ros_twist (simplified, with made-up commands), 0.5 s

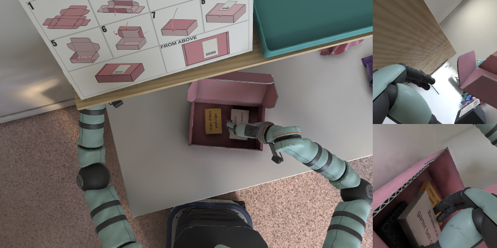R 545 -49 45, 31 5 -95, 7 100 7, 51, tips 13 9 104, 17 74 105, 3 71 105. L 685 183 210, 16 -73 -66, -26 61 -75, 81, tips 13 10 103, 18 -89 104, 4 -90 106. Base. Camera 438 121 1184, 9 0 -100, 3 -100 0

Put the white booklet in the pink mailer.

right_twist: {linear: {x: 0.001, y: -0.001, z: -0.020}, angular: {x: 0.00, y: 0.00, z: 0.00}}
right_gripper: {position: 0.058}
right_thumb: {thumb_x: 0.000, thumb_y: -0.030, thumb_z: 0.002}
right_index: {index_x: 0.003, index_y: 0.026, index_z: 0.000}
right_middle: {middle_x: 0.000, middle_y: 0.015, middle_z: 0.002}
left_twist: {linear: {x: -0.001, y: 0.000, z: 0.000}, angular: {x: 0.00, y: 0.00, z: 0.00}}
left_gripper: {position: 0.081}
left_thumb: {thumb_x: 0.000, thumb_y: 0.000, thumb_z: 0.000}
left_index: {index_x: 0.000, index_y: 0.000, index_z: 0.000}
left_middle: {middle_x: 0.000, middle_y: 0.000, middle_z: 0.000}
cmd_vel: {linear: {x: 0.000, y: 0.000}, angular: {z: 0.000}}
